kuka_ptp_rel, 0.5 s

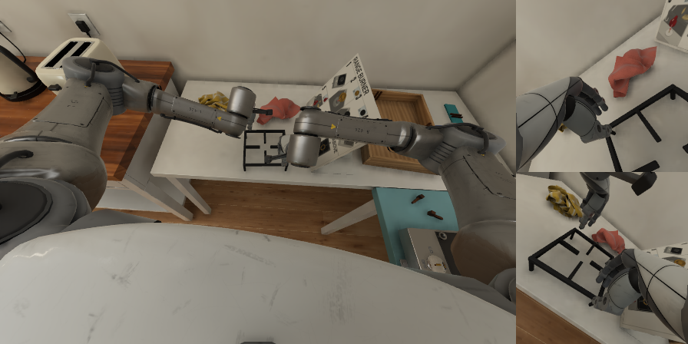R joints 60 37 -72 120 -150 86 -98, 488 -19 97, 0 0 -100, 98 18 0, 27, tips 15 29 134, 25 72 135, 7 73 135, -11 44 71. L joints 66 48 -92 113 29 -75 106, 639 138 98, 0 0 -100, -98 -18 0, 28, tips 15 -28 134, 25 -73 135, 7 -73 135, -11 -43 72. Torso joints 785. Base. Head 10 62. Camera 120 12 664, 46 8 -88, 18 -98 0

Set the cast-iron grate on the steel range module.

R: PTP_REL {A1 -2.71, A2 -0.99, A3 -2.62, A4 -2.63, A5 -4.13, A6 -2.97, A7 0.42}
R: GRIP(27.7)
L: PTP_REL {A1 -2.63, A2 -2.15, A3 -1.98, A4 -3.81, A5 -3.61, A6 2.41, A7 1.45}
L: GRIP(28.0)
